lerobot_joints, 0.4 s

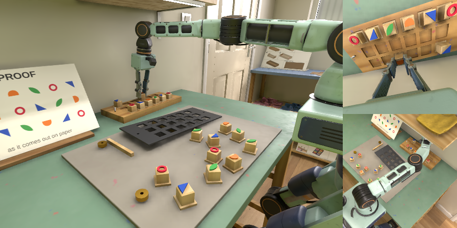R joints 14 83 83 43 -84 82 26, 753 87 59, 16 1 -99, -6 100 0, 25. Torso joints 318. Base. Camera 27 672 301, 63 -69 -36, -74 -67 0
{"j1.pos": 13.9, "j2.pos": 83.3, "j3.pos": 82.5, "j4.pos": 42.9, "j5.pos": -83.9, "j6.pos": 81.7, "j7.pos": 25.5, "grip.pos": 18, "t1.pos": 317.6, "forward.pos": 0.0, "left.pos": 0.0, "turn_left.pos": 0.0}

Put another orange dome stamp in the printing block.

{"j1.pos": 13.6, "j2.pos": 83.8, "j3.pos": 82.2, "j4.pos": 42.2, "j5.pos": -83.8, "j6.pos": 81.2, "j7.pos": 25.2, "grip.pos": 10, "t1.pos": 317.6, "forward.pos": 0.0, "left.pos": 0.2, "turn_left.pos": 0.0}
